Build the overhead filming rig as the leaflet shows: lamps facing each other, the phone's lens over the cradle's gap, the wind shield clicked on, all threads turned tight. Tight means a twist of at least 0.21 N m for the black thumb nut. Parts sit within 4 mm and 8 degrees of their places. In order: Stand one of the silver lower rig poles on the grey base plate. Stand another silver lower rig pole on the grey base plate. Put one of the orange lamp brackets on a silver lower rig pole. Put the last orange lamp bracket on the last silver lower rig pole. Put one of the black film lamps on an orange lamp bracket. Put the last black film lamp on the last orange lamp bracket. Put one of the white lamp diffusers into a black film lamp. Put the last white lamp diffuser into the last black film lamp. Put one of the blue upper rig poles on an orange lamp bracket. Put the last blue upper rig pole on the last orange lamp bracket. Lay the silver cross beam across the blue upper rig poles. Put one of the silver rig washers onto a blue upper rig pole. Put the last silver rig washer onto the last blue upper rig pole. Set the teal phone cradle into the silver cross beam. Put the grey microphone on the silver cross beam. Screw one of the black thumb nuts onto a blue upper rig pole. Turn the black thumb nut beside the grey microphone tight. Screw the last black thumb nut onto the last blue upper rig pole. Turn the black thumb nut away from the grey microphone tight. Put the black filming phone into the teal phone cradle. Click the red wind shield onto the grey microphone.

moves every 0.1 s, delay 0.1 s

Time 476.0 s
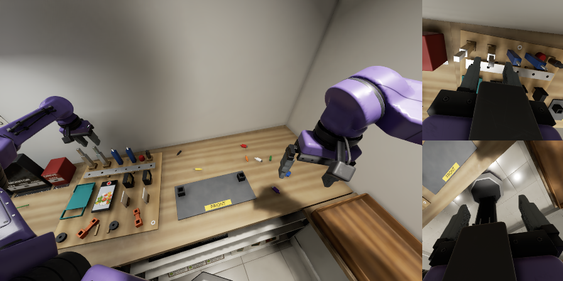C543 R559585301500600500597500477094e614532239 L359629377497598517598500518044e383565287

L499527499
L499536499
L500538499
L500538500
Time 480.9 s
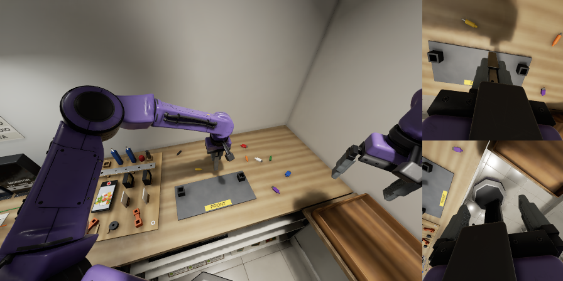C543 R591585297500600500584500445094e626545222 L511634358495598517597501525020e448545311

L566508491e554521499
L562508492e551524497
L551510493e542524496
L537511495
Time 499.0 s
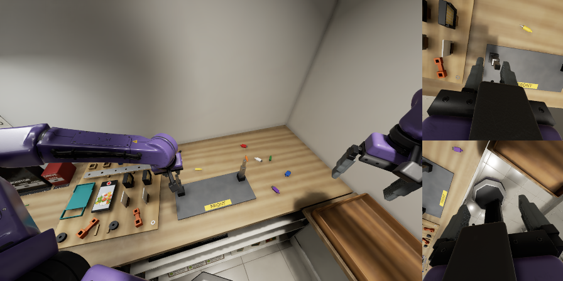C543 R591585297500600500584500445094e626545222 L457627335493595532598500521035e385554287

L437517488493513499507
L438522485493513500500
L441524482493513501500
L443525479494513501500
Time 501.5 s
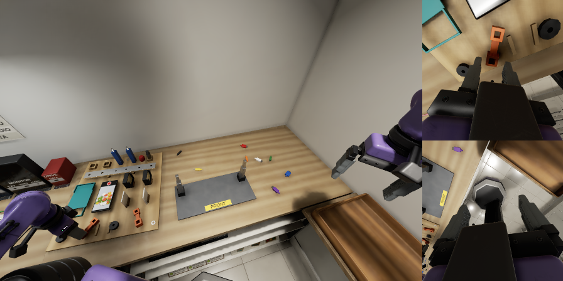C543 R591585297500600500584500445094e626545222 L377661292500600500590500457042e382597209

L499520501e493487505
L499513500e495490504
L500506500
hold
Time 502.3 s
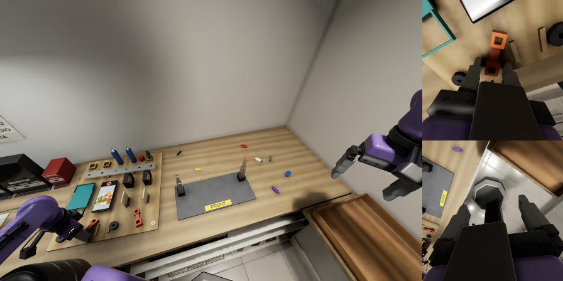C543 R591585297500600500584500445094e626545222 L377668292500600500590500457042e380594210

L500500500500500500460
L500500500500500500490
L500500500500500500490
L500500500500500500490
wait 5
L503487502500501500500e495484501
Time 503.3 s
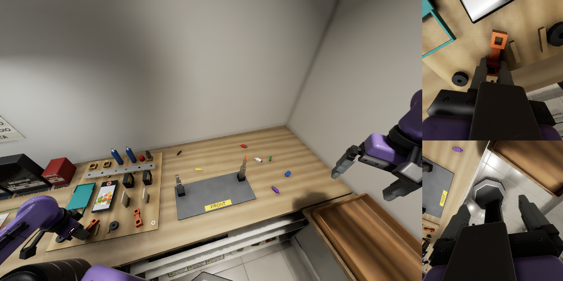C543 R591585297500600500584500445094e626545222 L377668292500600500590500457023e381594210

L509475504500503500500e493477504
L522467511500509500500e491479508
L535467517500516500500
L544468522500521500500
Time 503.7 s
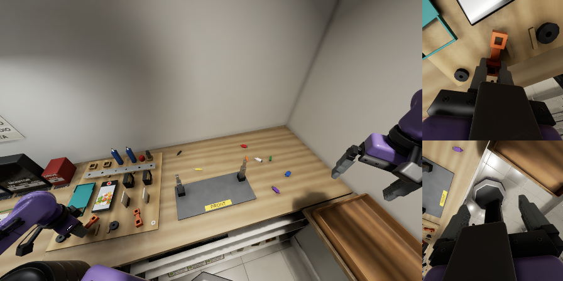C543 R591585297500600500583500445094e627545222 L382660294500600500587500451023e378587213

L548469524500522500500
L550473525500522500500
L551476525500522500500
L551479524500523499500e487499546
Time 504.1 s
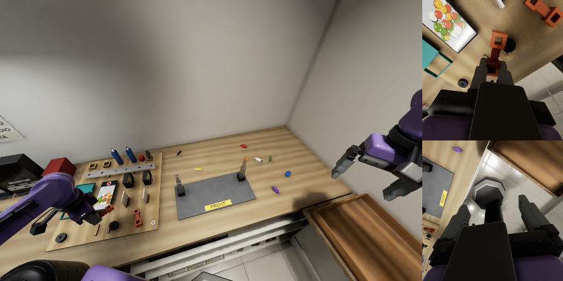C543 R591585297500600500584500445094e626545222 L398649303499600500571501430023e372584225

L551480524500523499500e490502551
L551481524500523499500
L551481523500523500500
L551481523500522500500
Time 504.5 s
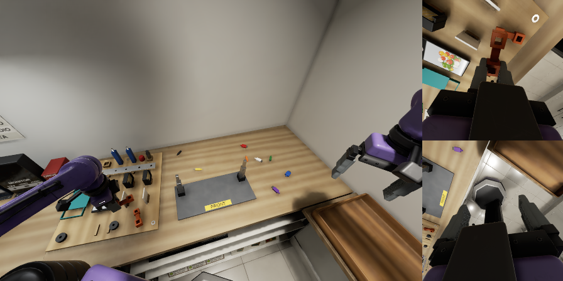C543 R591585297500600500584500445094e626545222 L416642311500600500549500413023e369583244

L551481522500522500500
L551481522500522499500
L552481522500523499500
L552481522501523499500
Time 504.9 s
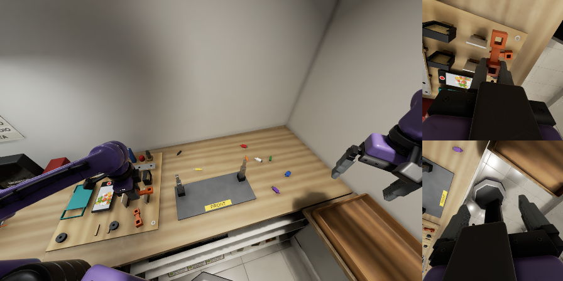C543 R591585297500600500584500445094e626545222 L434635319500600500524500403023e372579267

L552481521501523500500
L552483521501522500500
L552486520500522499500
L552491520500522499500
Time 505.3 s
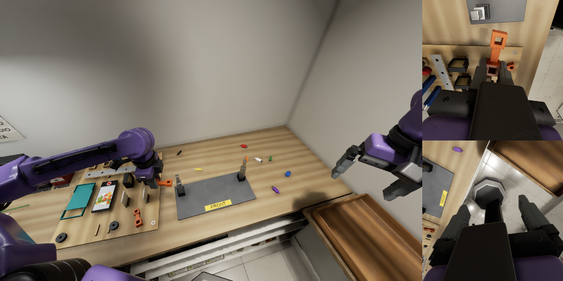C543 R591585297500600500583500445094e626545222 L453629326499600500496500400023e382572287

L552495520500523499500e539493545
L553499520501523499500
L553500520500523499500
L553500519501522499500
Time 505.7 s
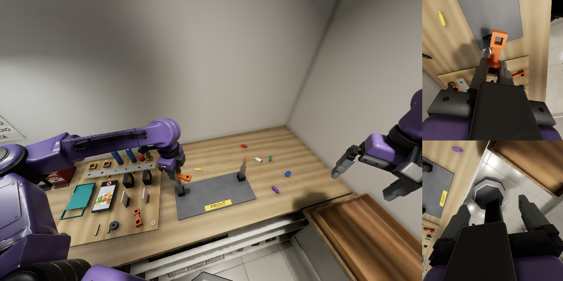C543 R591585297500600500584500445094e626545222 L471627333499600500468499405023e396569302

L553500519501522499500
L553500518501522499500e547502527
L553500518500523499500e548506524
L553500518500523499500e550508521
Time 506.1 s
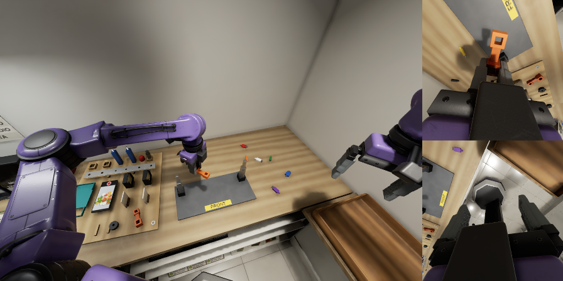C543 R591585297500600500584500445094e626545222 L490627339499600500444499417023e413569313

L553501518501523499500e550508517
L553501518501522499500e553509514
L553500518501522499500
L553500517501522499500
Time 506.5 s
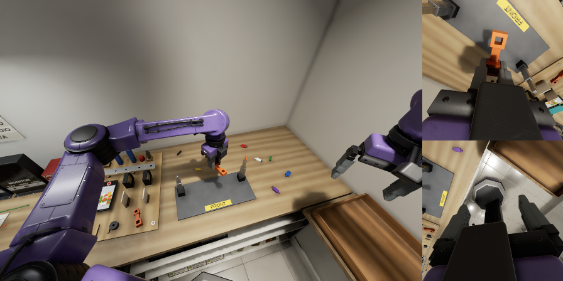C543 R591585297500600500583500445094e626545222 L509627345499600499423499436023e432572318

L553500517501523499500
L552500516501523499500e559510499
L550501515501522499500
L542505513501518499500
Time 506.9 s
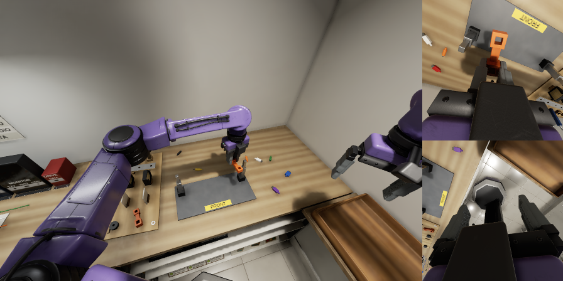C543 R591585297500600500583500445094e626545222 L528627351499600499408499460023e453575318

L531508510501513499500
L517507507
hold
L500501503501500500500
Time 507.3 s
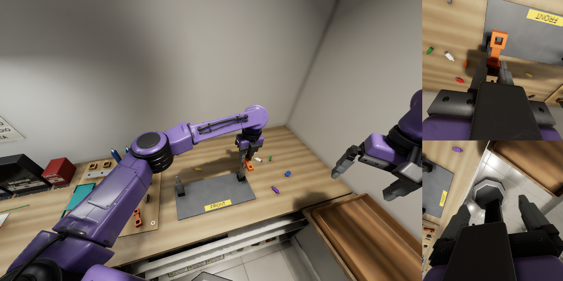C543 R591585297500600500584500445094e626545222 L538629354500600500404500474023e463576316

hold
hold
L499502502
L499504503
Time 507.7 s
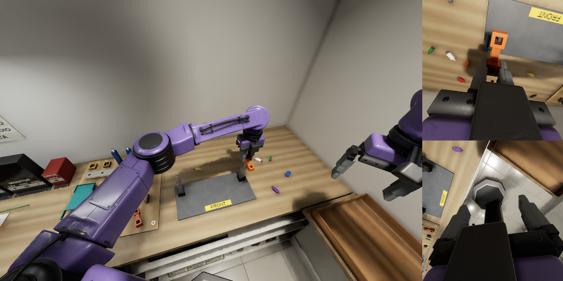C543 R591585297500600500584500445094e626545222 L538629354500600500404500474023e464576316

L499506502
L499505501
L499505501
L499505500
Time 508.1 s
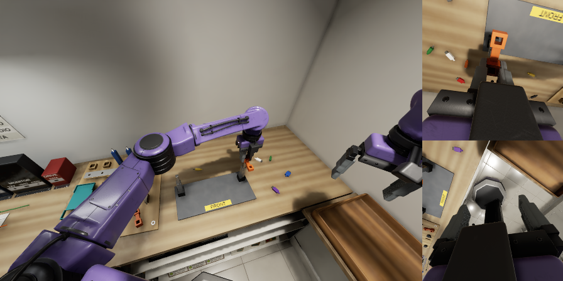C543 R591585297500600500584500445094e626545222 L538631355500600500404500474023e464577315

L500510500
L500514500500499500500
L500517500e499511499
L499518500500499500500
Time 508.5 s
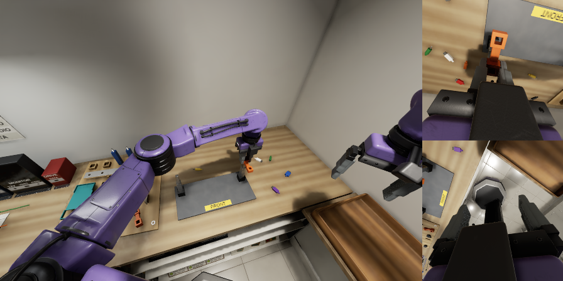C543 R591585297500600500584500445094e626545222 L538635355500600500404500473023e464579315

L499519500500499500500
L500517501
L500514500500499500500
L500510500
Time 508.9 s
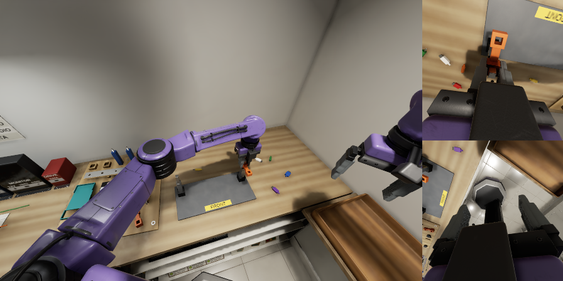C543 R591586297500600500583500445094e626545222 L538642355500600500404500472023e464583315

hold
hold
hold
L499502501
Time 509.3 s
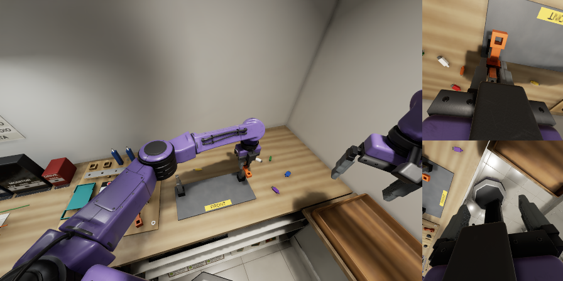C543 R591586297500600500584500445094e626545222 L538643355500600500404500472023e464583315

hold
L499502501500500500515
hold
hold
hold
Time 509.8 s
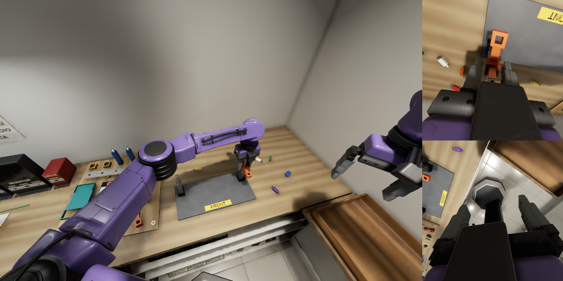C543 R591586297500600500584500445094e626545222 L538644355500600500404500472038e464583315

L500496499
L500481499
L497465498e495485503
L485459493500499500500
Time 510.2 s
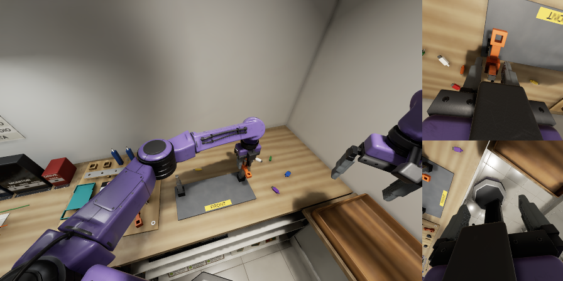C543 R591586297500600500584500445094e626545222 L538638355500600500404500472038e463581316

L470466486500498500500
L454482479500497500500
L445498474500496500504e435496507
L440511472499496500500e433504502
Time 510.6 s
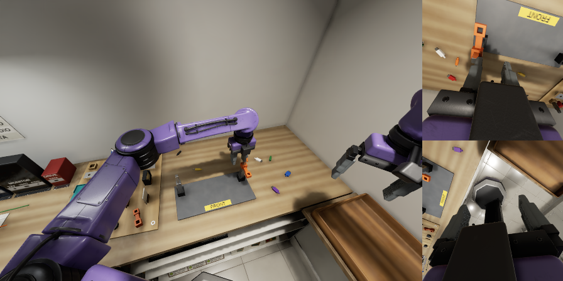C543 R591585297500600500584500445094e626545222 L525630349501600501405501469042e445576319

L440517471499496500500e434508497
L440519471499496501500e437506491
L440520470498496501500e438506486
L440519470498497501500e439507481
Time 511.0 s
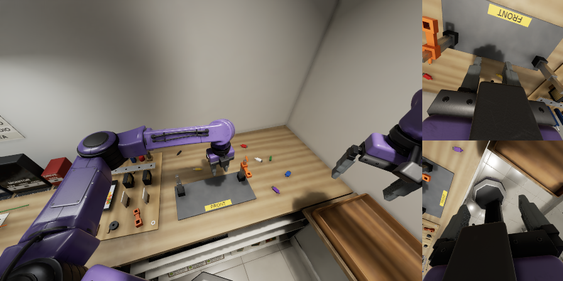C543 R591585297500600500584500445094e626545222 L504635339501600501407501464042e422578316

L440519470498496501500e442509477
L440519471499496501500
L440520471499496501500
L440520471499496500500
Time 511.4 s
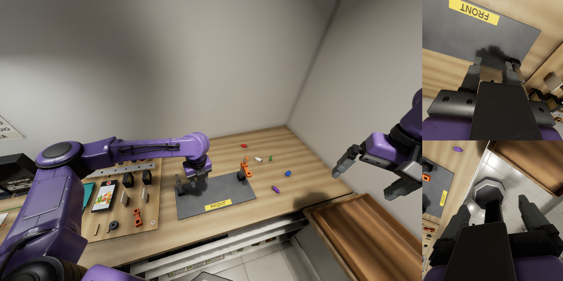C543 R591584297500600500584500445094e626545222 L483641329500600501408501460042e402580307

L440519471499497500500
L441519470499497501500
L441519470499496501500
L440519471499496501500
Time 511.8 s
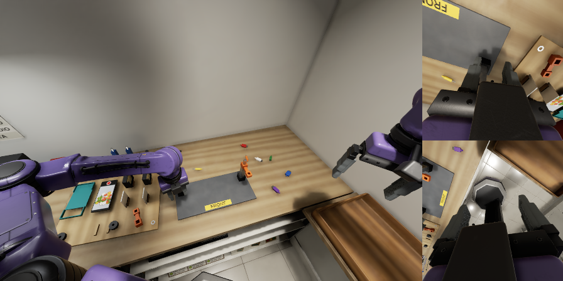C543 R591584297500600500584500445094e626545222 L463648319500600501410501456042e384581290

L440519471499496500500
L440519471500496501500
L441519471500496501500e474489429
L443519472500496501500e482486432
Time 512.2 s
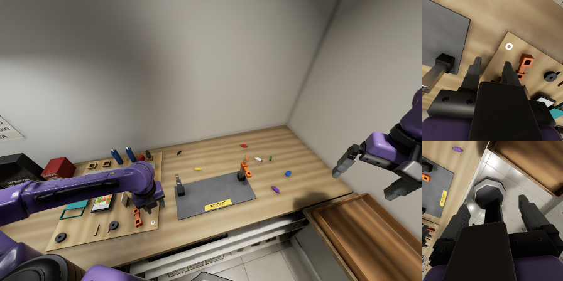C543 R591585297500600500584500445094e626545222 L441655309500600500413501452042e372579266

L449518475e490483439
L465513482
L483506491500499500500
L495501498
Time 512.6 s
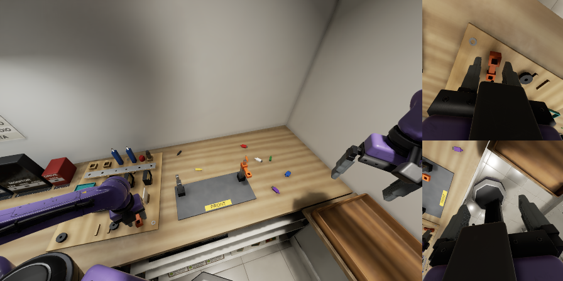C543 R591585297500600500583500445094e627545222 L428660302500600501414501449042e369576250

hold
hold
hold
hold
hold
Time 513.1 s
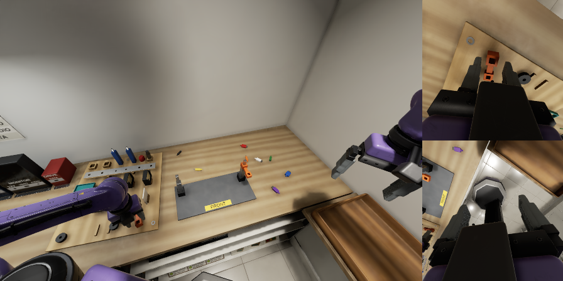C543 R591585297500600500583500445094e626545222 L427660302500600500414501449042e369575249

L500500501
hold
hold
hold
L501508499500501500500
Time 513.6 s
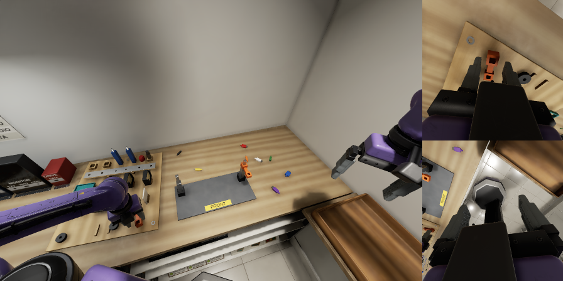C543 R591585297500600500584500445094e626545222 L427660302500600500414500449042e369576249

L502515499
L502520499
L501519500
L500514500
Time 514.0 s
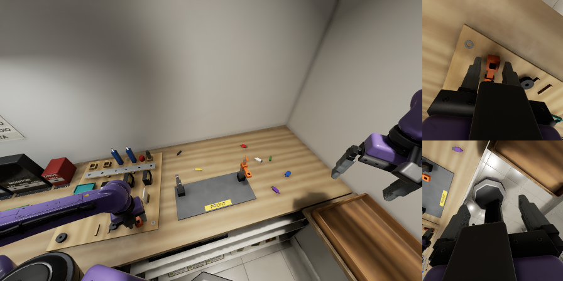C543 R591585297500600500584500445094e626545222 L428666302500600500414500450042e369577253

hold
hold
hold
L500499500500500500460
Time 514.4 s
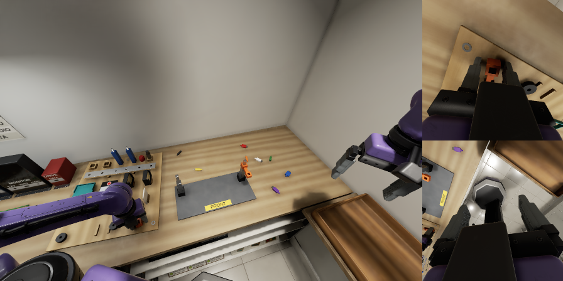C543 R591585297500600500583500445094e626545222 L428668302500600500414500450042e369577254

L500499500500500500460
L500500500500500500463
L500500500
hold
hold
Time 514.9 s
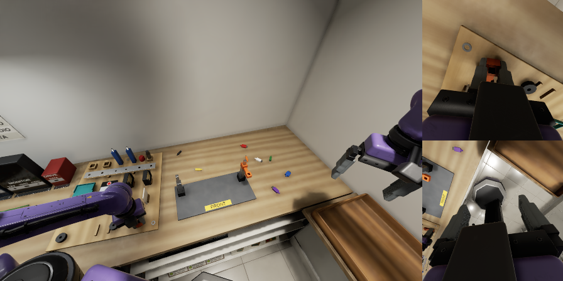C543 R591585297500600500583500445094e626545222 L428668302500600500414500450023e369577253

L500485504500499500500
L500471510500497500500
L501457519500494500500
L503454528500491500500
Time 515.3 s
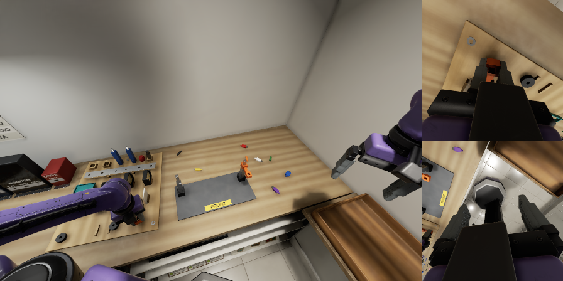C543 R591585297500600500584500445094e626545222 L428660305500600501415501447023e369576252

L506456538499487500500
L509462545499484500500
L515467548499481500500
L521471546500479501500
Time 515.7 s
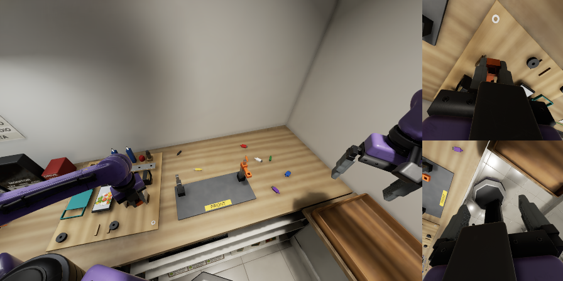C543 R591585297500600500584500445094e626545222 L431646319500600500426500433023e371578262

L527472540500479501500
L533473533501479500500
L539472526501479500500
L545473520501478500500
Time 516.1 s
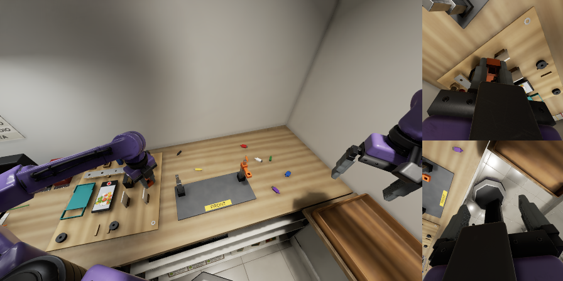C543 R591585297500600500583500445094e626545222 L442636332500600500446500416023e377578279

L550475513500478500500e527497545
L553480507500479500500e529498542
L550490501500482500500
L542500498500482499500
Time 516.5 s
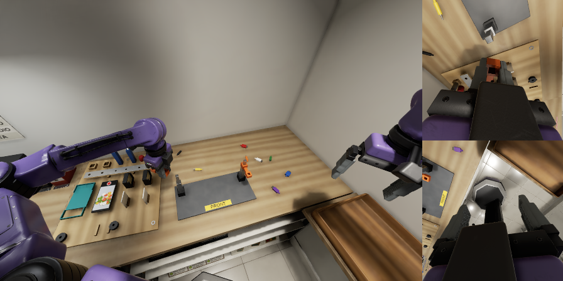C543 R591585297500600500584500445094e626545222 L459629335499600500469499405023e387577294

L526504498501469499500
L511503499501451499500
L502501499500438500500e501493501
L499500499500433500500
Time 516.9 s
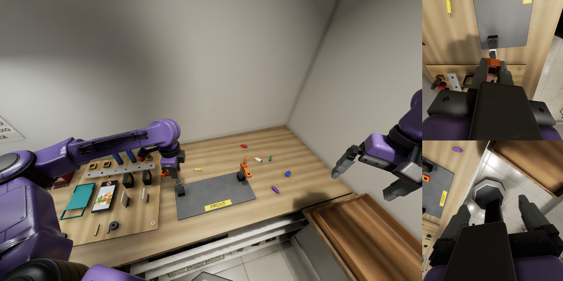C543 R591585297500600500584500445094e626545222 L466630335500600500519500402023e390575298

L500500500500432500500e500495500
L500499500500432500500
L500500500500432500500
L500500500500432500500e499493499
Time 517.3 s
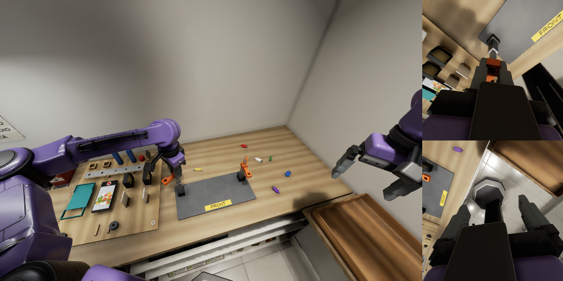C543 R591585297500600500584500445094e626545222 L466630335500600500585500448023e390572298

L500500500500432500500
L500500500500436499500
L500500500500455500500
hold
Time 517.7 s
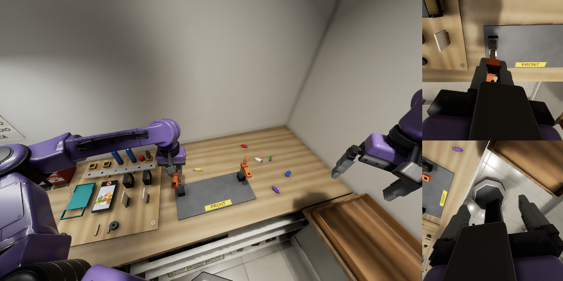C543 R591585297500600500583500445094e626545222 L466630335500600500598500520023e391570297

L500499500500493500500
hold
hold
L500502500
L500504500
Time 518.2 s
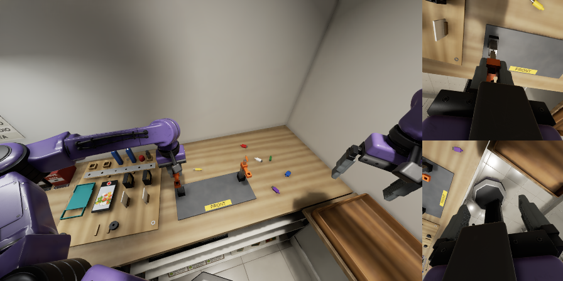C543 R591585297500600500584500445094e626545222 L466630335500600500597500526023e391569297

L500505500
L500505500
L500505500
L500505500
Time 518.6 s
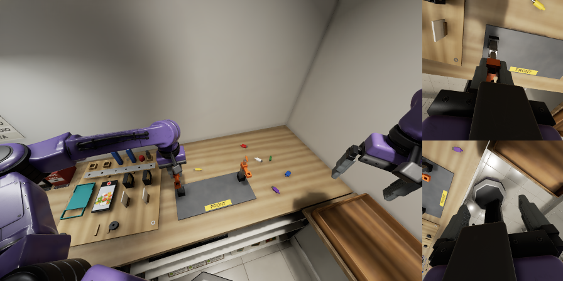C543 R591585297500600500584500445094e626545222 L466631335500600500597500526023e391570298

L500509500
L500514500500499500500e500507501
L500517500e500508501
L500518500500498500500e500508501
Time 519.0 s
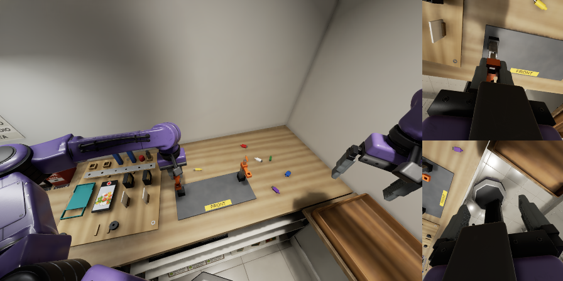C543 R591585297500600500584500445094e626545222 L466635335500600500596500526023e391572298

L500518500e500507501
L500518500e500506501
L500514500e500507501
L500510500e499504500
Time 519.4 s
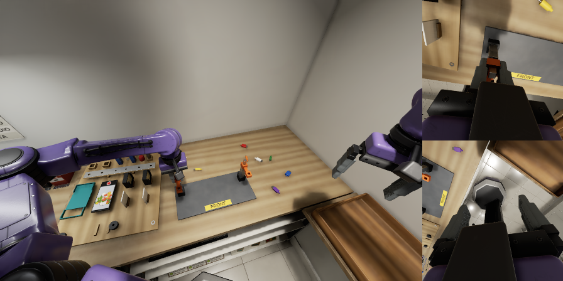C543 R591585297500600500584500445094e626545222 L466641335500600500596500528023e391574299

L500505500
hold
hold
hold
